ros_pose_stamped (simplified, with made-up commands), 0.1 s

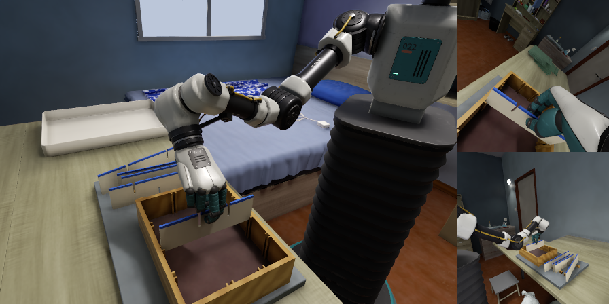R 618 -241 140, 4 8 -100, 42 90 9, 0, tips 15 39 124, 24 53 125, 5 53 126, -10 43 56, -22 41 51. Base. Camera 951 7 512, -74 -47 -48, -56 82 5
pose: {position: {x: 0.6183, y: -0.2411, z: 0.1405}, orientation: {x: 0.215, y: 0.976, z: 0.042, w: 0.011}}
gripper: {position: 0.0000}
thumb: {thumb_x: 0.0145, thumb_y: 0.0394, thumb_z: 0.1241}
index: {index_x: 0.0239, index_y: 0.0532, index_z: 0.1254}
middle: {middle_x: 0.0055, middle_y: 0.0530, middle_z: 0.1255}
ring: {ring_x: -0.0099, ring_y: 0.0429, ring_z: 0.0557}
little: {little_x: -0.0216, little_y: 0.0413, little_z: 0.0509}
base: {forward: 0.0000, left: 0.0000, turn_left: 0.000}

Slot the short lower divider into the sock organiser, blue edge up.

pose: {position: {x: 0.6182, y: -0.2407, z: 0.1268}, orientation: {x: 0.215, y: 0.976, z: 0.041, w: 0.014}}
gripper: {position: 0.0005}
thumb: {thumb_x: 0.0148, thumb_y: 0.0555, thumb_z: 0.1181}
index: {index_x: 0.0214, index_y: 0.0455, index_z: 0.1223}
middle: {middle_x: 0.0052, middle_y: 0.0445, middle_z: 0.1213}
ring: {ring_x: -0.0101, ring_y: 0.0432, ring_z: 0.0555}
little: {little_x: -0.0212, little_y: 0.0413, little_z: 0.0509}
base: {forward: 0.0000, left: 0.0001, turn_left: 0.000}
